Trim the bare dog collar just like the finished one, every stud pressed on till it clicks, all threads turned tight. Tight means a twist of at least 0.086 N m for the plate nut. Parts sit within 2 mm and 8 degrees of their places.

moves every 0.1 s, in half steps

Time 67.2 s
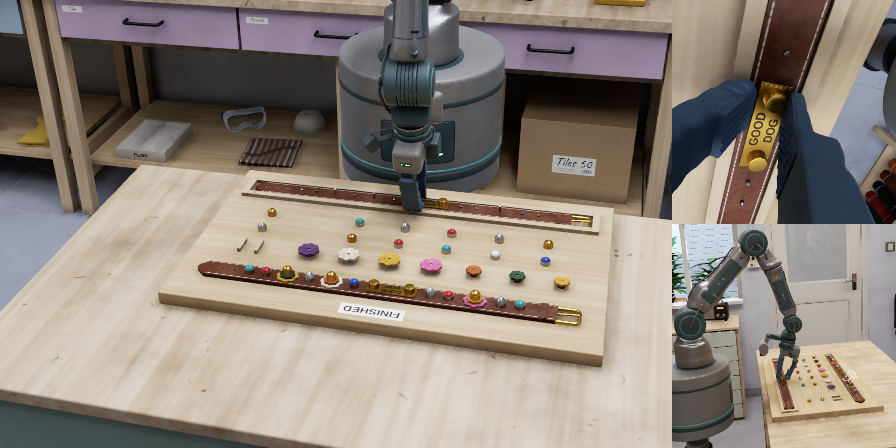C531 R530710630508596527526472592022e529560648

hold
hold
hold
R506496498
R507494504
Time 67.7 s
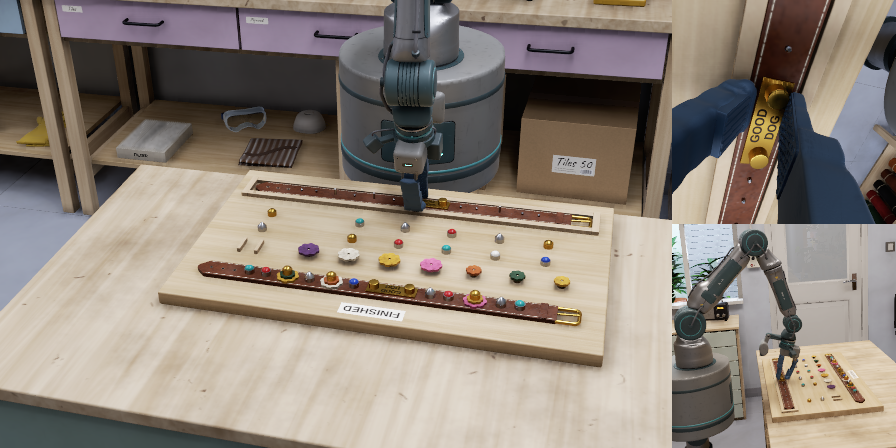C531 R530709630508596527527472592022e530560648

R507482504
R501472504500498500500
R491466498500494500500
R481470491500490500500
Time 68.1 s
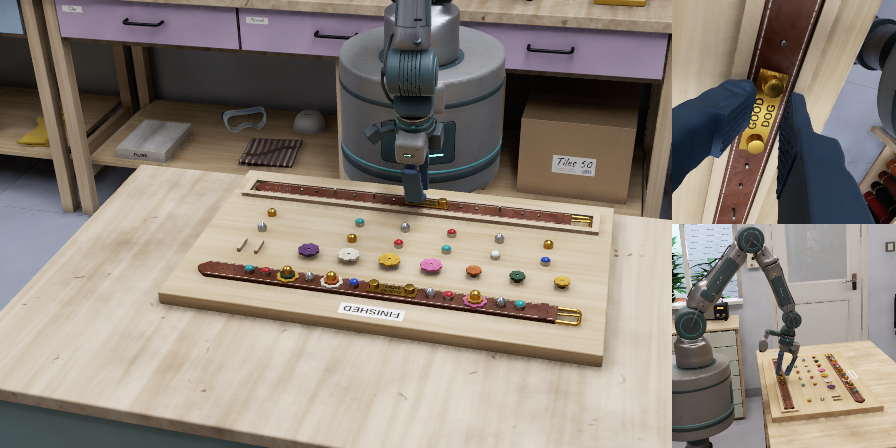C531 R529704629507596527524472593022e530557652

R464476480502484499500
R448484471504480499500
R433492465504478501500
R426496460504478501500
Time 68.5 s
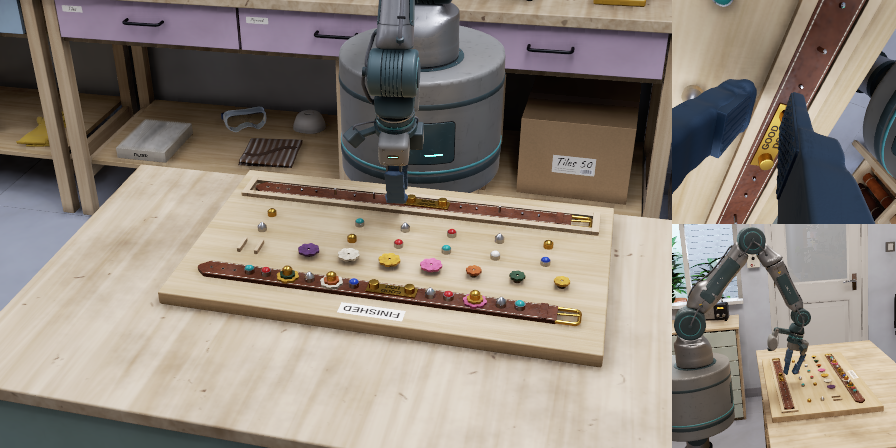C531 R519702623504595530511470595022e526557651

R431500463502478502500
R441504467502478502500
R457508476502478502500
R470512482502478500500
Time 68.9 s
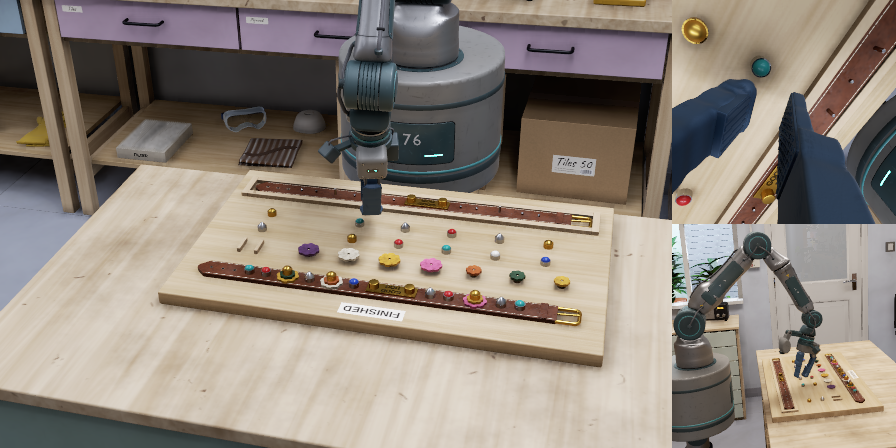C531 R507703617499595532497468595022e521562647

R482510490502482500500
R490508495502486502500
R496502498
hold
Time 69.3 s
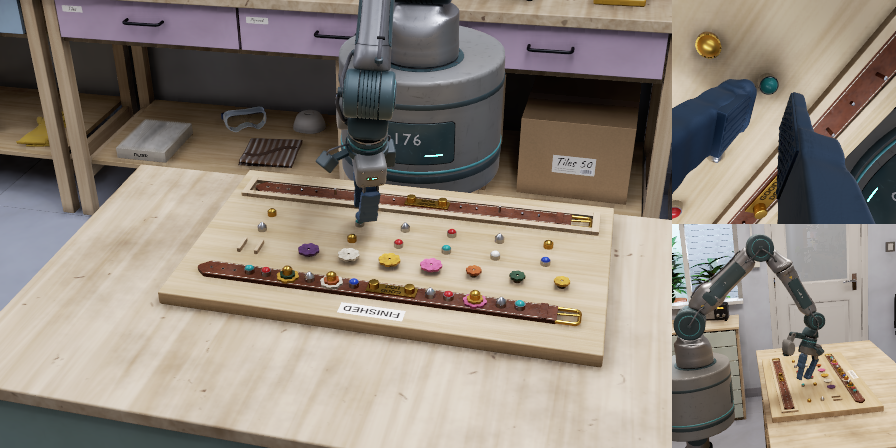C531 R505705615496594533489467594022e521564645

hold
hold
R491510505
R483522508
R483532506
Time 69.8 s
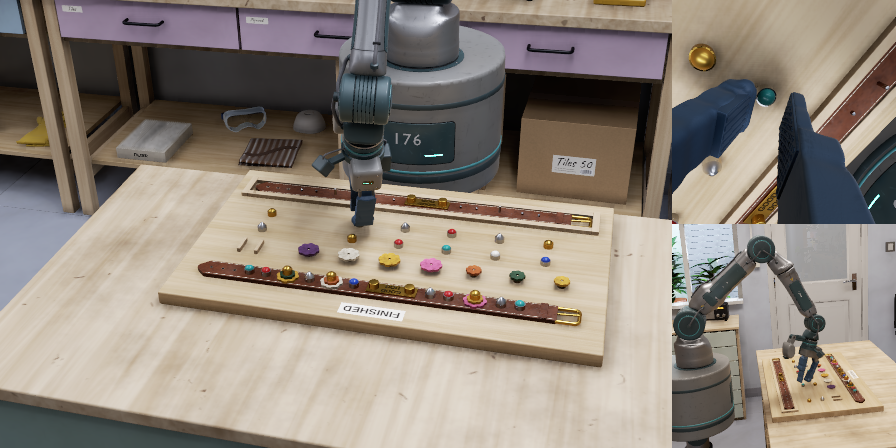C531 R503708616496594533489467594022e519566644

R492532503
R498530504
R499526506
R501520508500500500492
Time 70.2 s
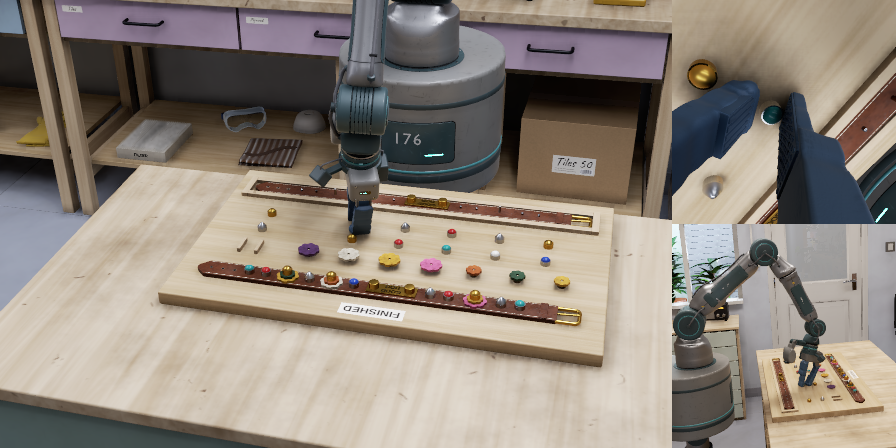C531 R502712615496595531489468594020e518569642

hold
hold
hold
R499512510
R499504510
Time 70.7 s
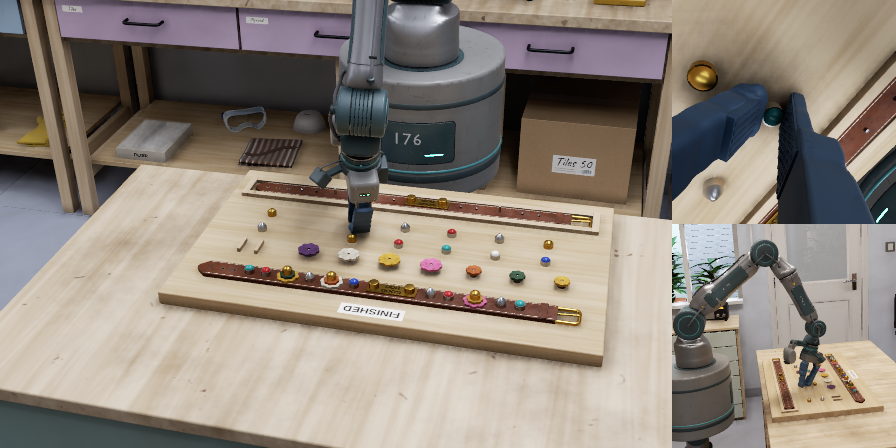C531 R503713615496595532489467594014e518570641

R499492510
R498474512
R495454511
R488450519500504500500
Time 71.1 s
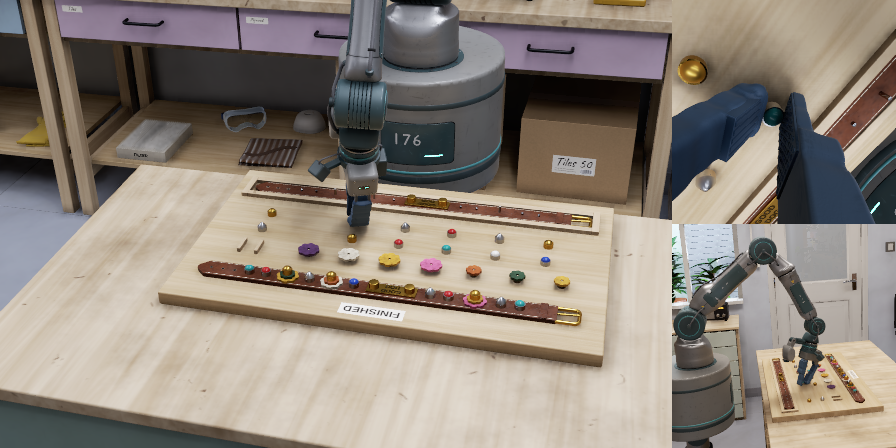C531 R502709617496594533489467594014e518566644

R476456527500510500500
R461470542500516500500
R448480555500520500500
R439490568500522500500
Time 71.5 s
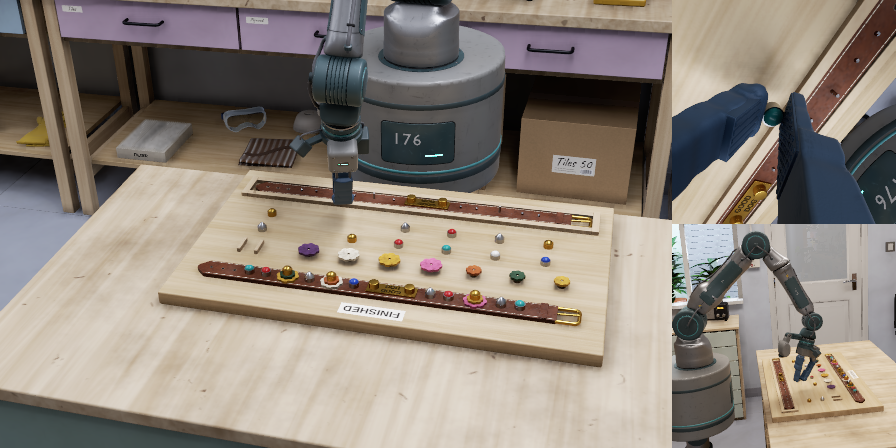C531 R495702625500595533498467595014e513561651

R436494570500522500500
R441500567502522500500
R451504557502522500500
R464508543502520502500
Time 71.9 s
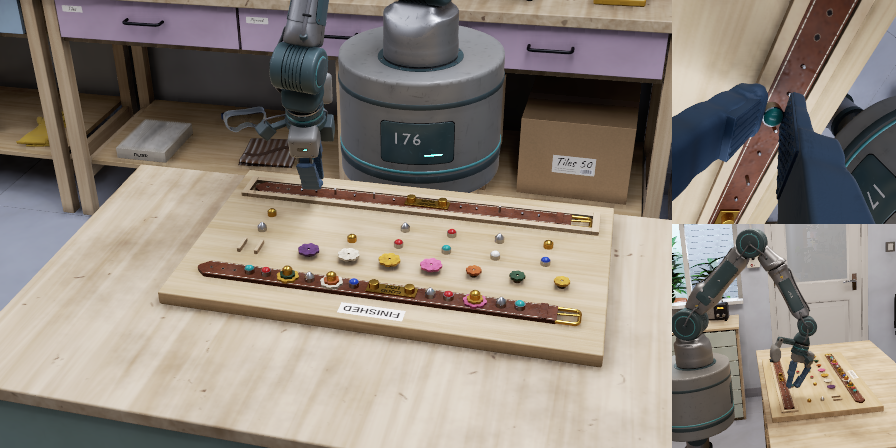C531 R483702637506594532513467594014e503559658

R474508532500520502500
R485508521500518502500
R492506512500514500500
R497502507
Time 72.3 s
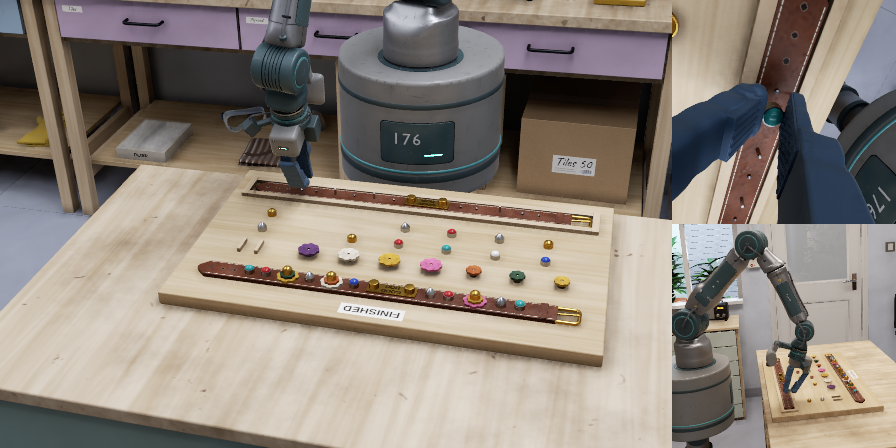C531 R479704642509594532525467591014e499560659

R501498502501502502500
hold
hold
hold
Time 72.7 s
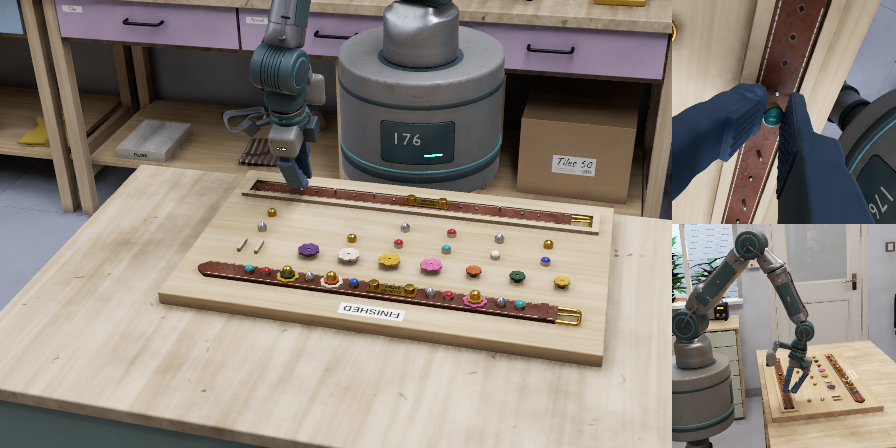C531 R479704642509594532526467591014e499560659

hold
hold
R505498503
hold
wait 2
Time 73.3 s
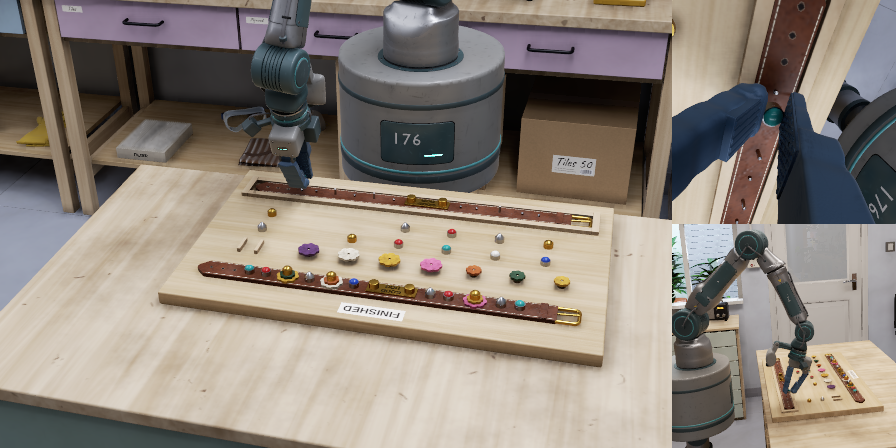C531 R479705642509594532526467591014e499560659

R499506511
R497516519
R497522519
R499520511
